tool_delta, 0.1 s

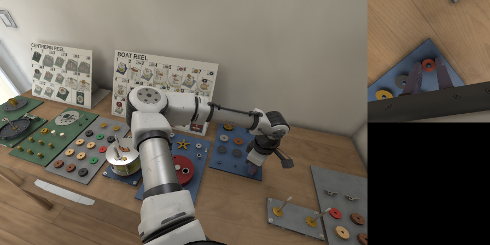R 261 575 366, 1 100 0, -68 0 -73, 25. Base. Head 18 43. Camera 602, 0 68 73, 100 0 0

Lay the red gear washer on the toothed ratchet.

R499501495500500500497 B500500500 E499500
